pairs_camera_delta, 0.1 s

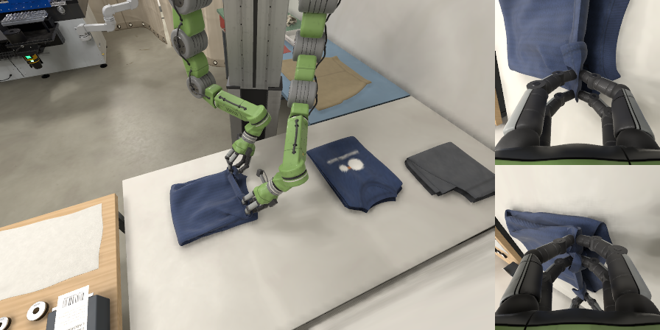R -60 18 968, -41 80 43, 84 15 53, 0, tips 18 -10 145, 18 6 143, -18 7 143, -18 -10 145. L 8 160 852, -54 55 64, 76 -1 64, 0, tips 18 9 144, 18 -8 144, -18 -10 145, -18 7 144. Base. Camera 817, -1 -63 -78

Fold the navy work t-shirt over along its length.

R: position x=+3 y=+0 z=+4 rotation rx=-0.2 ry=-0.2 rz=+0.8 grip=-1 thumb thumb_x=+0 thumb_y=+24 thumb_z=-13 index index_x=+0 index_y=-31 index_z=-21 middle middle_x=+0 middle_y=-31 middle_z=-21 ring ring_x=+0 ring_y=+35 ring_z=-23 | L: position x=+3 y=+1 z=+4 rotation rx=-0.3 ry=-0.6 rz=+0.2 grip=-1 thumb thumb_x=+0 thumb_y=-22 thumb_z=-13 index index_x=+0 index_y=+33 index_z=-21 middle middle_x=+0 middle_y=+35 middle_z=-23 ring ring_x=+0 ring_y=-32 ring_z=-22 | base forward=+0 left=+0 turn_left=+0.0
